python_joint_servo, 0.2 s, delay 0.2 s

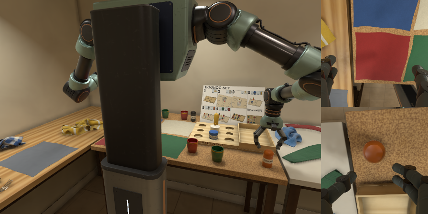R joints -28 61 106 54 -71 -75, 314 -467 87, 0 -1 -100, -1 100 -1, 62, tips 0 -40 145, 12 39 147, -12 39 146. L joints 4 37 118 42 -115 108, 405 357 224, 0 0 -100, 0 -100 0, 126, tips 0 75 145, 12 -74 147, -12 -74 147. Torso joints 845. Base. Camera -592 -282 510, 90 34 -28, 35 -94 -2
right.servo_j([-0.487, 1.061, 1.857, 0.946, -1.234, -1.313])
right.gripper.move(0.062)
right.move_thumb(0.000, -0.040, 0.145)
right.move_index(0.012, 0.039, 0.147)
right.move_middle(-0.012, 0.039, 0.146)
left.servo_j([0.070, 0.652, 2.056, 0.740, -2.011, 1.892])
left.gripper.move(0.126)
left.move_thumb(0.000, 0.075, 0.145)
left.move_index(0.012, -0.074, 0.147)
left.move_middle(-0.012, -0.074, 0.147)
torso.move(0.845)
base.move(0.000, 0.000, 0.000)

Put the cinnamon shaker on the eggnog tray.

right.servo_j([-0.610, 1.090, 1.862, 0.936, -1.114, -1.289])
left.servo_j([0.070, 0.652, 2.056, 0.739, -2.012, 1.891])
